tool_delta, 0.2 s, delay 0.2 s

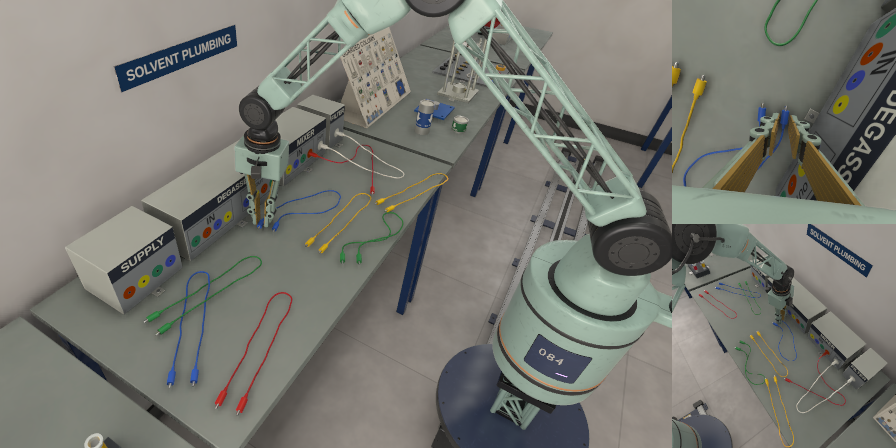R -168 804 961, -6 100 1, -98 -6 21, 20. Camera 1651, 3 65 76, 100 -5 0

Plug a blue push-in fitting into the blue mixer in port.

R500500501500500500480
